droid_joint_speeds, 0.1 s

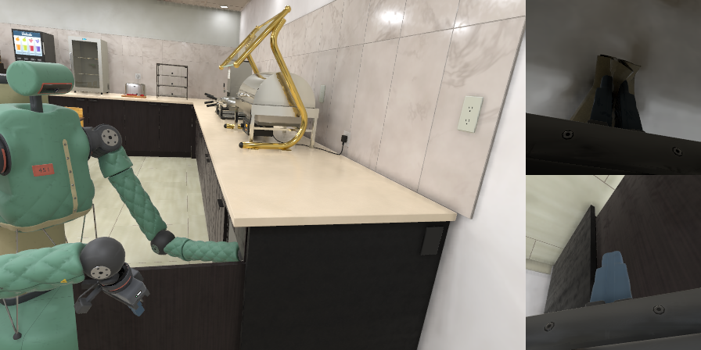R joints 69 44 -67 95 92 -81 -46, 829 -165 669, -2 41 -91, -100 -5 0, 0. L joints 25 13 -2 84 -24 -74 -132, 924 483 456, 50 58 -64, 75 -66 -1, 5. Torso joints 386. Camera 1428 -616 1248, -49 83 -28, 85 53 8

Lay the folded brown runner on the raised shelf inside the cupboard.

[0.00, 0.00, 0.00, 0.00, 0.00, 0.00, 0.00, 1.00, 0.20, 0.08, 0.03, -0.35, 0.14, 0.15, -0.03, 1.00, -0.001]
